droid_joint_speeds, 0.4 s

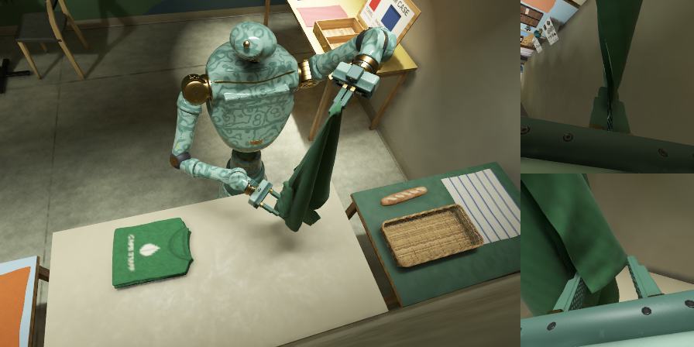R joints 27 26 -48 109 16 -28 -147, 511 -4 1202, 74 66 -11, 67 -74 2, 55. L joints 153 28 -115 69 -47 62 143, 495 76 1729, 57 -70 -43, 81 58 12, 3. Torso joints 542. Base. Camera 945 -298 2293, -47 20 -86, 27 96 8

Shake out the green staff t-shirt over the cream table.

[0.01, 0.00, 0.00, 0.00, 0.01, -0.01, 0.01, 0.50, 0.00, 0.00, 0.00, 0.00, 0.00, 0.00, 0.00, 0.97, 0.000, 0.000, 0.000, 0.000]
